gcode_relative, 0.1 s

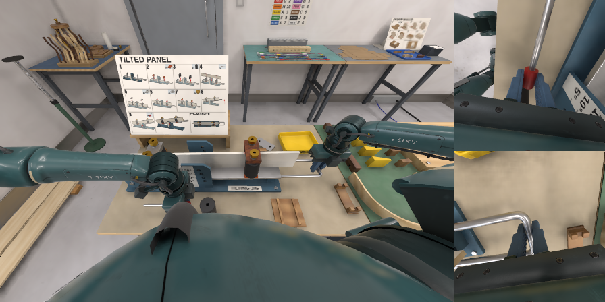R 343 -445 59, 2 0 -100, -25 -97 -1, 12. L 330 60 59, 0 -3 -100, 97 -26 1, 21. Base. Head -15 49. Camera 106 -21 550, 64 -17 -75, -26 -97 0

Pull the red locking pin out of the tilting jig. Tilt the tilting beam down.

T1 G91 G1 X0.4 Y-0.1 Z-5.5 A0.0 B0.0 C0.0 S0.0
T2 G91 G1 X-0.1 Y0.3 Z-10.3 A-0.2 B-0.1 C-0.1 S9.4
